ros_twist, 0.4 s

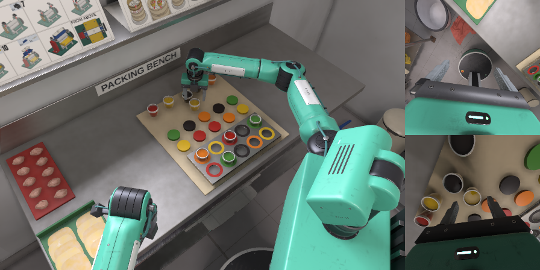R 605 -560 82, 0 1 -100, -96 -27 0, 70. L 482 134 261, 0 0 -100, 0 -100 0, 110. Base. Camera 261 348 1083, 19 -57 -80, -94 -35 3

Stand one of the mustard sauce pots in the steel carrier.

right_twist: {linear: {x: 0.001, y: 0.000, z: -0.017}, angular: {x: 0.00, y: 0.00, z: 0.00}}
right_gripper: {position: 0.070}
left_twist: {linear: {x: -0.001, y: 0.000, z: 0.001}, angular: {x: 0.00, y: 0.00, z: 0.00}}
left_gripper: {position: 0.110}
cmd_vel: {linear: {x: 0.000, y: 0.000}, angular: {z: 0.000}}
